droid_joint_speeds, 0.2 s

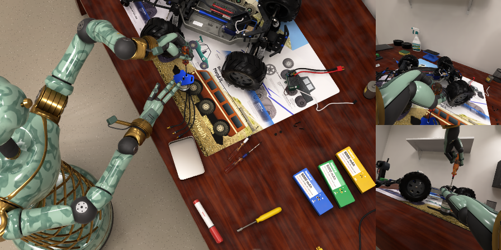R joints 88 -22 89 60 74 14 -131, 333 320 775, -21 70 -69, 58 65 48, 25, tips 46 87 63, 22 120 81, 4 129 86. L joints 153 69 69 100 -114 -99 127, 420 396 958, 79 -7 -61, 2 -99 14, 0, tips 13 -35 103, 15 -42 104, 6 -38 51. Torso joints 420. Camera 682 -334 2443, -13 34 -93, 95 31 -2

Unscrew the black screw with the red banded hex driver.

[0.00, 0.00, 0.00, 0.00, 0.00, 0.00, 0.00, 0.71, 0.000, 0.000, 0.000, 0.000, 0.000, 0.000, 0.000, 0.000, 0.000, -0.10, -0.40, -0.15, -0.11, -0.14, -0.40, 0.71, 1.00, 0.000, 0.000, 0.000, 0.000, 0.000, 0.000, 0.000, 0.000, 0.000, 0.000]
